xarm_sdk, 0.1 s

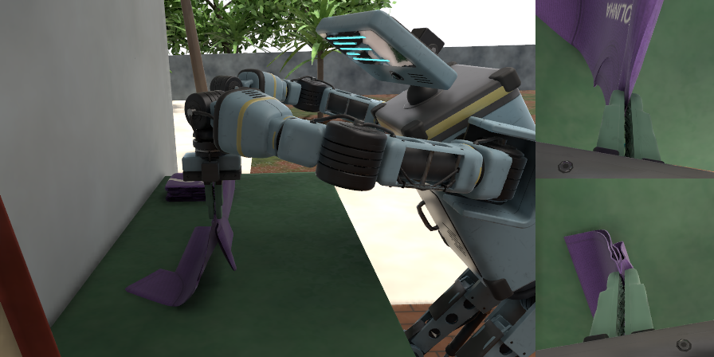R 602 -224 211, -1 -1 -100, -100 0 1, 3. L 604 207 210, 0 0 -100, -100 1 0, 4. Base. Camera 496 1131 539, 0 -96 -27, -100 1 -3
right.set_servo_cartesian([602.1, -224.5, 211.5, 179.7, -0.4, -90.0])
right.set_gripper_position(25)
left.set_servo_cartesian([604.4, 207.2, 210.2, 179.9, -0.3, -90.7])
left.set_gripper_position(28)
base.move(0.0, 0.0, 0.0)

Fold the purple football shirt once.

right.set_servo_cartesian([602.1, -224.5, 207.5, 179.7, -0.5, -90.0])
right.set_gripper_position(0)
left.set_servo_cartesian([604.4, 207.2, 206.2, 179.9, -0.2, -90.7])
left.set_gripper_position(0)
base.move(0.1, 0.0, 0.0)
